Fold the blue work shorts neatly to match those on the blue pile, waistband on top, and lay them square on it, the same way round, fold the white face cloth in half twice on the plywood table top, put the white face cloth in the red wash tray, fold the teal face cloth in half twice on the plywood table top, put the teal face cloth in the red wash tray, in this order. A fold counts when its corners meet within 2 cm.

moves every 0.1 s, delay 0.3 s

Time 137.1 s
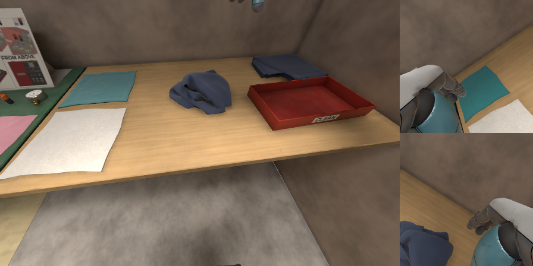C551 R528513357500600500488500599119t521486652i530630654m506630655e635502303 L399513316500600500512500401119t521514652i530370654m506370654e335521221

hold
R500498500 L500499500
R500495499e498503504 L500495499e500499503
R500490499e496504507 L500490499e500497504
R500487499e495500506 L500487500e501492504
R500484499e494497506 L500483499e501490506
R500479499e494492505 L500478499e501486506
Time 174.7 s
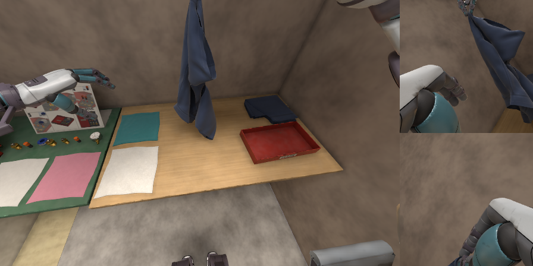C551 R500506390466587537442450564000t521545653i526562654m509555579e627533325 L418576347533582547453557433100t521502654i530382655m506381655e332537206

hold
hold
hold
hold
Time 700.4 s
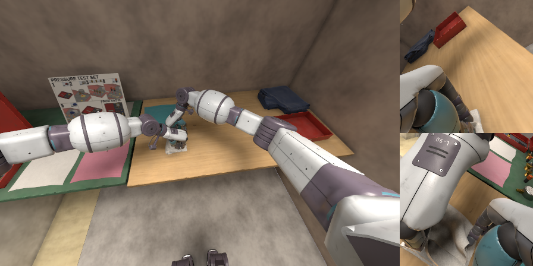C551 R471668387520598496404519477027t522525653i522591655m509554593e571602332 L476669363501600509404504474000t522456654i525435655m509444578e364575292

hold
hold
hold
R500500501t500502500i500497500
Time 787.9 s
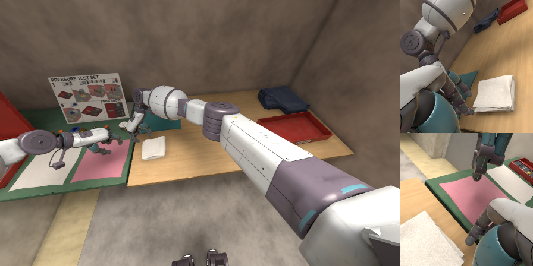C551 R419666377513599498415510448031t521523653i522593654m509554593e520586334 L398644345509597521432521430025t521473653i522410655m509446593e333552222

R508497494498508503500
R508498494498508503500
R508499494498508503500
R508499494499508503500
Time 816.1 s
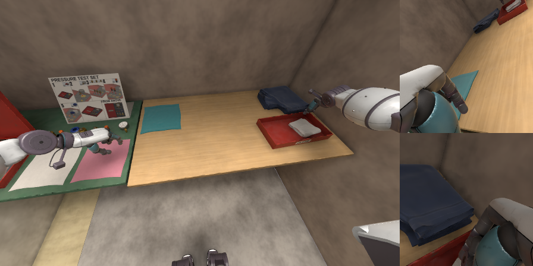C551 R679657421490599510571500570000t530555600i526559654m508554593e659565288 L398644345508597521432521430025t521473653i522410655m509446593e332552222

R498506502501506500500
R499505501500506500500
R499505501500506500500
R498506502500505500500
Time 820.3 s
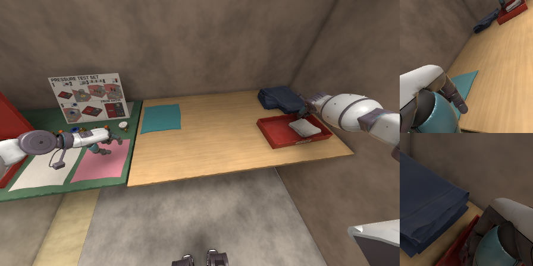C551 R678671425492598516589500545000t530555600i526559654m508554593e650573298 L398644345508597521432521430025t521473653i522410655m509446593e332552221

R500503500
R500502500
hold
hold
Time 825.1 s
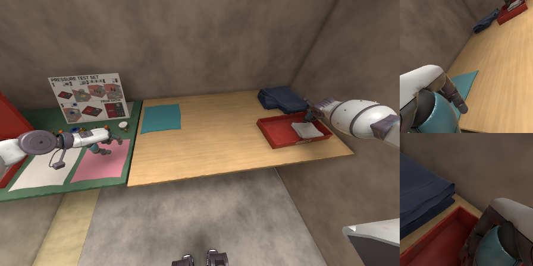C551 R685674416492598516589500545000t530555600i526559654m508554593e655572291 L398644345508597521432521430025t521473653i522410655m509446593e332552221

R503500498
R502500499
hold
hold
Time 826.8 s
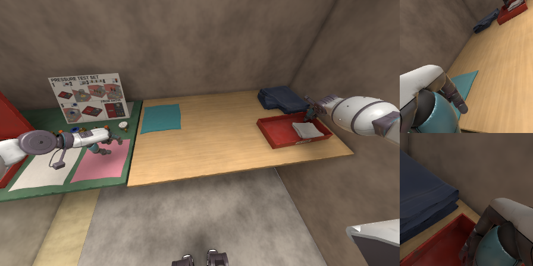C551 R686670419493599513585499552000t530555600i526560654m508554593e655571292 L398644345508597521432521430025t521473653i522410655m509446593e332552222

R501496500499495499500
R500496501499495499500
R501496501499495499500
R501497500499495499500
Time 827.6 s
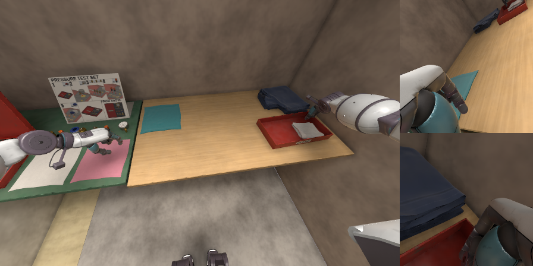C551 R687667419494600508576499564000t530555600i526560654m508554593e655569292 L398644345508597521432521430025t521473653i522410655m509446593e332552221

R500497501499496499500
R500497501499496499500
R500497500499495499500
R501497500499495499500
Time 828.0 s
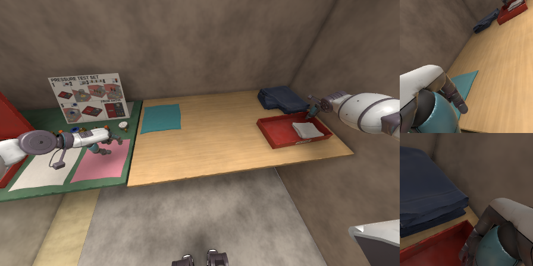C551 R687666419495600506571500570000t530555600i526560654m508554593e656569291 L398644345508597521432521430025t521473653i522410655m509446593e332552222

R501497500499495499500
R500498501499495499500
R500498500499495498500
R500498500500495498500
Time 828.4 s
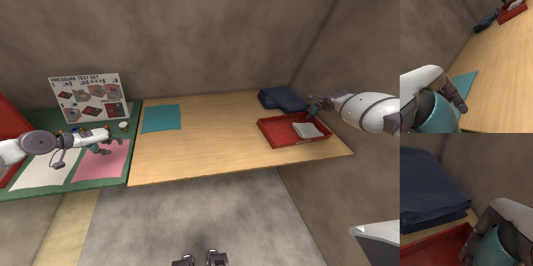C551 R687664419496600504566500575000t530555600i526560654m508554593e656568291 L398644345508597521432521430025t521473653i522410655m509446593e332552221

R500497500500495499500
R500497500499495499500
R500498500499495499500e500495501
R500498500499495498500
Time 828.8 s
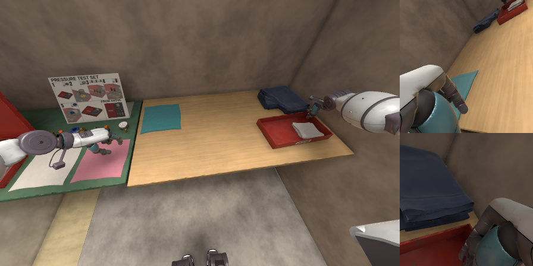C551 R688663419498600503561499580000t530555600i526560654m508554593e656568290 L398644345508597521432521430025t521473653i522410655m509446593e332552221

R501497500500496498500
R500498500499496499500
R501498500499495499500
R500498500499495499500
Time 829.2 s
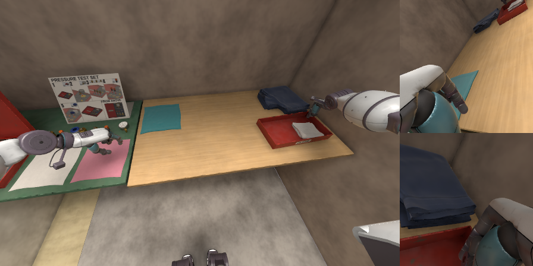C551 R688662420500600501555499584000t530555600i526560654m508554593e657566291 L398644345508597521432521430025t521473653i522410655m509446593e332552222

R500498499499495499500
R500498500500495499500
R500498500500495498500
R500498500499495498500
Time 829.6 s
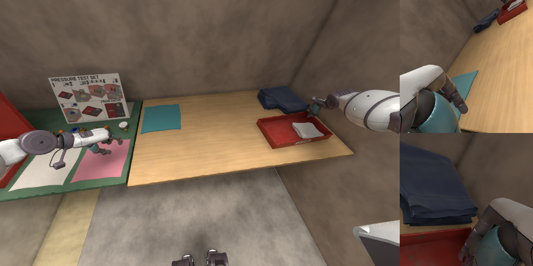C551 R688662419502600500549499587000t530555600i526560654m508554593e657566290 L398644345508597521432521430025t521473653i522410655m509446593e332552222

R501498500499495499500
R501498499499495499500
R500499499499495498500
R500498499500495498500
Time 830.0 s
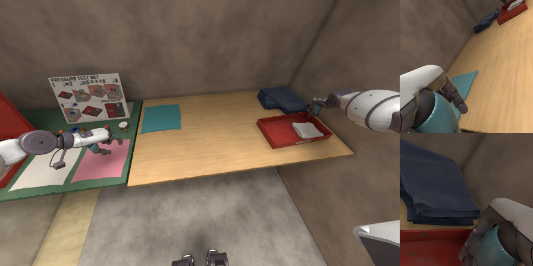C551 R688661419505600500542498591000t530555600i526560654m508554593e657566290 L398644345508597521432521430025t521473653i522410655m509446593e332552222

R500498500500496499500
R500498499499496499500
R500499500499495499500
R500499500499495499500
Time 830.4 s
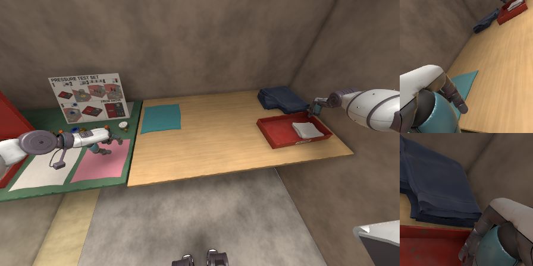C551 R688660419507600499535498594000t530555600i526560654m508554593e658566289 L398644345508597521432521430025t521473653i522410655m509446593e332552222

R500499500499495499500
R500498499499495498500
R500498499500495498500
R500499499500495499500
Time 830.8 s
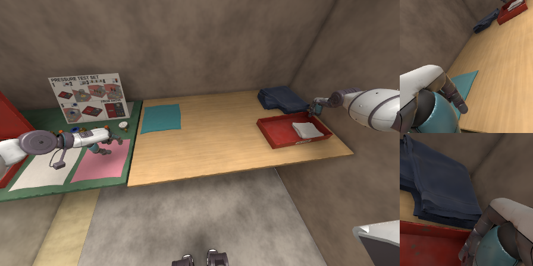C551 R688659419509600498529499596000t530555600i526560654m508554593e658566289 L398644345508597521432521430025t521473653i522410655m509446593e332552222

R500500499499495499500
R500500499499496499500
R500499500499496499500
R500499499499497499500
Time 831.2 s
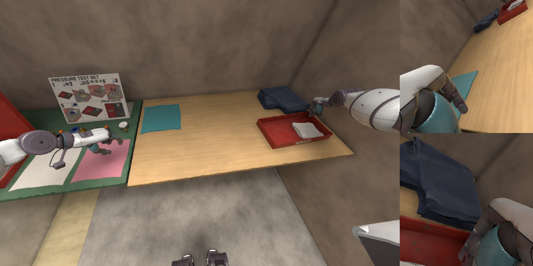C551 R689659419512599498521499598000t530555600i526560654m508554593e658565289 L398644345508597521432521430025t521473653i522410655m509446593e332552222

R500500499500498499500
R500500500
R500500500500499500500
hold
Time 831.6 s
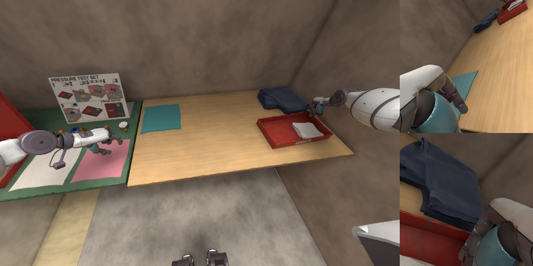C551 R689658418513599497516500599000t530555600i526560654m508554593e658565289 L398644345508597521432521430025t521473653i522410655m509446593e332552222

hold
hold
hold
R500500501499500500500
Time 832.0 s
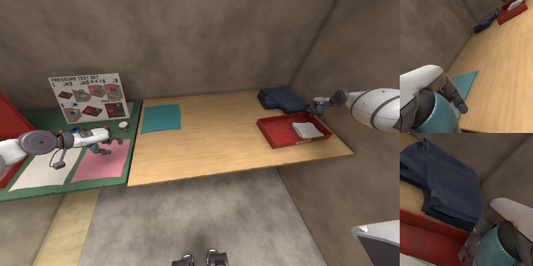C551 R689658418514599498514500599000t530555600i526560654m508554593e658566289 L398644345508597521432521430025t521473653i522410655m509446593e332552222

R500500501499499500500
R500500501499498500500
R501500501498498499500
R501500501498498499500
R501501501499497499500
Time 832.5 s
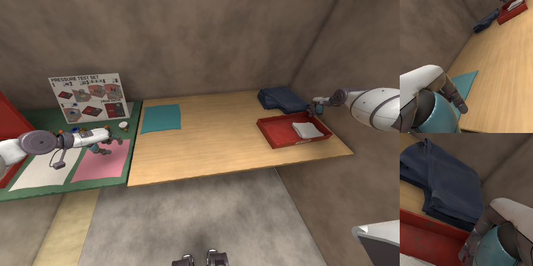C551 R689659418514599497513501599000t530555600i526560654m508554593e658566289 L398644345508597521432521430025t521473653i522410655m509446593e332552222

R501501501499497499500
R500501501498498500500
R500501501498498500500
R500501502498497499500
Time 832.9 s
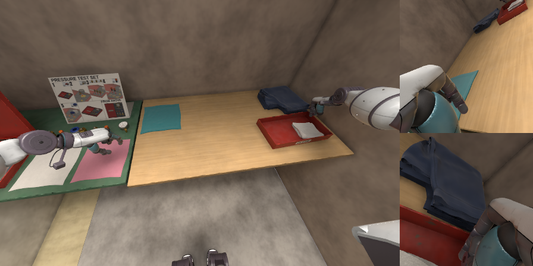C551 R689659419515599495510503599000t530555600i526560654m508554593e657566291 L398644345508597521432521430025t521473653i522410655m509446593e332552222

R501501501
R501501501498498499500
R501501501498498500500
R500501502498497500500
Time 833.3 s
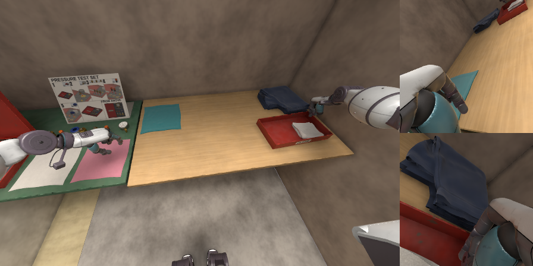C551 R689659419516598493506506600000t530555600i526560654m508554593e655567293 L398644345508597521432521430025t521473653i522410655m509446593e332552222

R500502501
R500502501499498499500
R501502500498498499500
R501501501498497499500
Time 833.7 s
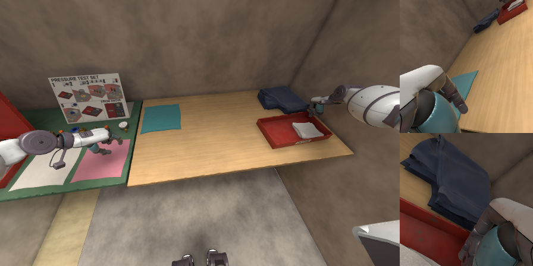C551 R690660420517598491503509600000t530555600i526560654m508554593e654568295 L398644345508597521432521430025t521473653i522410655m509446593e332552222

R500502501498497499500
R500503501
R500503501499498500500
R501502501498497499500
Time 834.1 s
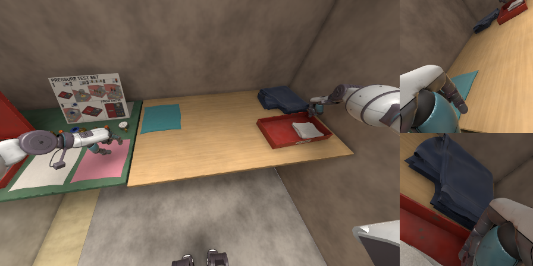C551 R690660420519598489499511599000t530555600i526560654m508554593e652569297 L398644345508597521432521430025t521473653i522410655m509446593e332552222

R501502501498497499500
R500502501498498499500
R500503501498498500500
R500503501499498500500
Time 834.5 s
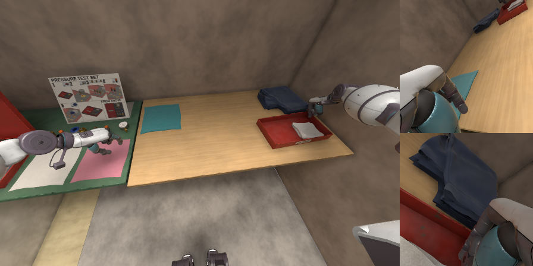C551 R690662420520597488496514599000t530555600i526560654m508554593e650570299 L398644345508597521432521430025t521473653i522410655m509446593e332552222

R501503501499498499500
R501503501498497499500
R500503501498497499500
R500503501498498499500
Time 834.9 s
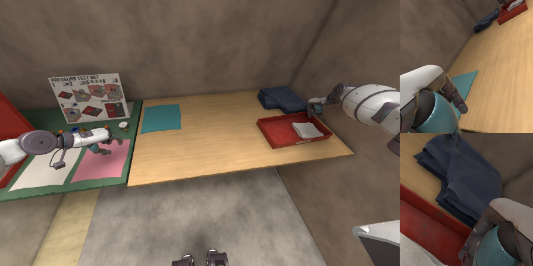C551 R690663420521597486493516599000t530555600i526560654m508554593e648571301 L398644345508597521432521430025t521473653i522410655m509446593e332552222

R501503500498498499500
R501503500498498500500
R500504501499498500500
R500504501499498499500
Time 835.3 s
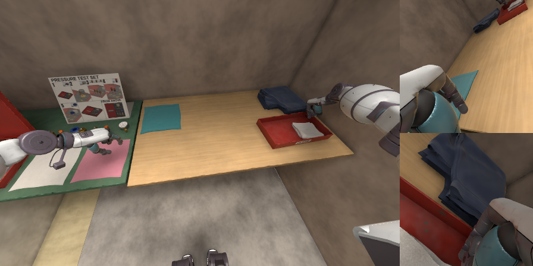C551 R691664420522596484490519598000t530555600i526560654m508554593e646572304 L398644345508597521432521430025t521473653i522410655m509446593e332552222

R500503500498497499500
R501503500
R500504501
R501506501
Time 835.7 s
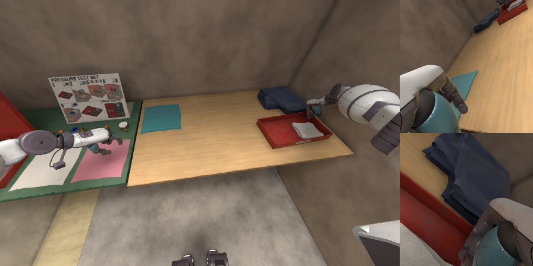C551 R691666420524596483486521597000t530555600i526560654m508554593e643573306 L398644345508597521432521430025t521473653i522410655m509446593e332552222

R501506501
R501506500
R500506500
R500506500
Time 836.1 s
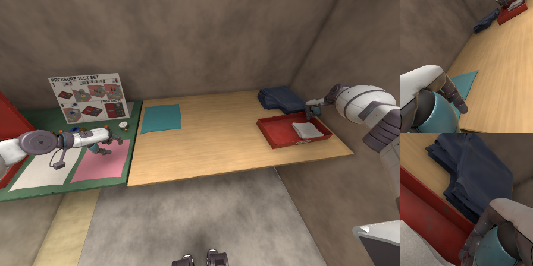C551 R691668421524595482485522596000t530555600i526560654m508554593e640575309 L398644345508597521432521430025t521473653i522410655m509446593e332552222

R500506500
R500506500
R501506500
R500505501
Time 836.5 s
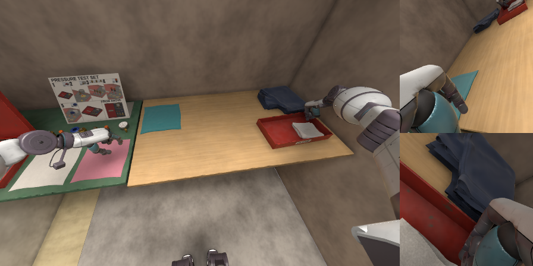C551 R691670421524595482485522596000t530555600i526560654m508554593e638576310 L398644345508597521432521430025t521473653i522410655m509446593e332552222

R500504501
R500500500
hold
hold
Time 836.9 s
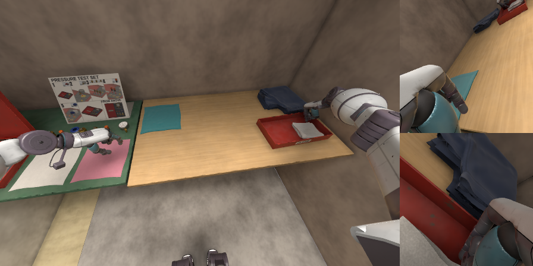C551 R691673421524595482485522597000t530555600i526560654m508554593e635578312 L398644345508597521432521430025t521473653i522410655m509446593e332552222

hold
hold
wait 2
R500500499m501501500
R501500498
